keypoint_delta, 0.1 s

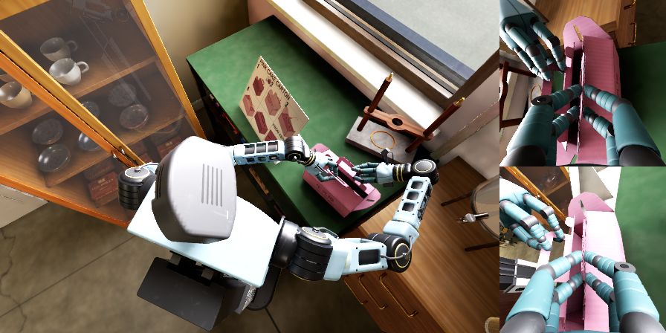R 344 891 376, -74 60 29, 64 51 58, 0, tips 19 -5 131, 19 8 130, -19 9 131, -19 -5 130. L 246 886 376, 70 71 -13, -63 52 -57, 0, tips 18 6 130, 19 -7 130, -19 -10 131, -19 4 130. Base. Camera 1065, -7 90 43, 100 8 0

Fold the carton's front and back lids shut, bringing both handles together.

R481506488506510495512509504t500505498i500495498m500492497r500504498 L503510495490508496495507504t500493497i500512495m500514495r500494497 B500500500
